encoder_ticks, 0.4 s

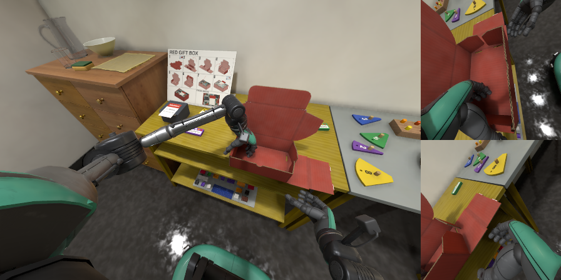R joints -24 4 -4 128 10 -36 90, 430 -139 713, 59 73 -35, 57 -68 -46, 64, tips 15 8 124, 21 87 126, 4 87 125, -12 88 122, -27 89 109. L joints 64 32 -60 93 61 -83 -11, 513 90 755, -17 32 -93, -46 81 36, 89, tips 15 5 124, 21 -98 125, 4 -99 125, -13 -99 121, -28 -98 105. Torso joints 179. Base. Camera 167 33 1221, 60 30 -74, 37 -92 -8
1774,2092,2003,3501,2157,1639,3071,64,15,8,124,21,87,126,4,87,125,-12,88,122,-27,89,109,2777,2413,1369,3107,2744,1106,1927,89,15,5,124,21,-98,125,4,-99,125,-13,-99,121,-28,-98,105,179,0,0,2048

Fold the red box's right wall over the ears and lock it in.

1846,2152,1966,3495,2096,1584,3142,64,15,8,124,21,87,126,4,87,125,-12,88,122,-28,89,109,2778,2404,1357,3086,2740,1096,1924,93,15,4,124,21,-98,126,4,-107,126,-13,-98,121,-28,-99,105,179,0,0,2048
